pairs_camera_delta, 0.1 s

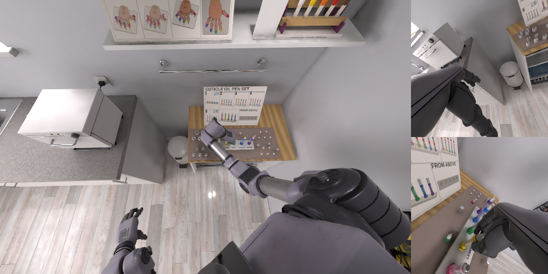R 150 12 912, 0 39 92, 100 -3 1, 14, tips 14 30 125, 22 60 126, 5 59 125, -12 42 56, -28 39 51. L -290 395 625, 0 40 92, 41 84 -36, 96, tips 15 12 123, 26 -105 124, 5 -106 125, -16 -106 122, -40 -102 103. Base. Camera 960, 0 -40 -92

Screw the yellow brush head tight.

R: position x=+0 y=+0 z=+0 rotation rx=-0.1 ry=+0.0 rz=-0.1 grip=+10 thumb thumb_x=+1 thumb_y=-5 thumb_z=+0 index index_x=+1 index_y=+6 index_z=+0 middle middle_x=+0 middle_y=+6 middle_z=+0 ring ring_x=+0 ring_y=+0 ring_z=+2 little little_x=+0 little_y=+0 little_z=+2 | L: position x=+0 y=+0 z=+0 thumb thumb_x=+0 thumb_y=+0 thumb_z=+0 | base forward=+0 left=+0 turn_left=+0.0
